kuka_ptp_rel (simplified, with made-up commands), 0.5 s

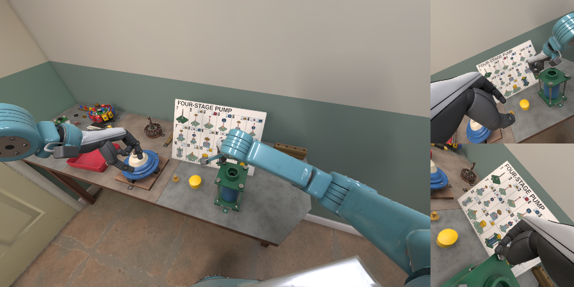R joints 42 26 -55 107 15 -89 61, 490 -118 188, 0 1 -100, 100 -9 0, 0, tips 9 56 116, 19 46 120, 7 46 62. L joints 68 59 -62 125 73 -62 45, 419 142 340, -14 -31 -94, -91 42 0, 15, tips 15 -26 125, 15 -68 126, 7 -44 74. Torso joints 426. Base. Camera 114 -14 684, 68 -14 -72, -20 -98 0

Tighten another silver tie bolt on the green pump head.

R: PTP_REL {A1 0.67, A2 -0.61, A3 -0.31, A4 -0.69, A5 0.18, A6 -0.11, A7 -0.47}
R: SET_thumb({thumb_x -1.8, thumb_y -3.0, thumb_z 0.7})
R: SET_index({index_x 1.0, index_y 3.4, index_z 3.1})
R: SET_middle({middle_x 0.0, middle_y -0.1, middle_z 1.2})
L: PTP_REL {A1 -0.08, A2 0.14, A3 0.02, A4 -0.15, A5 0.18, A6 0.16, A7 -0.28}
L: GRIP(15.3)
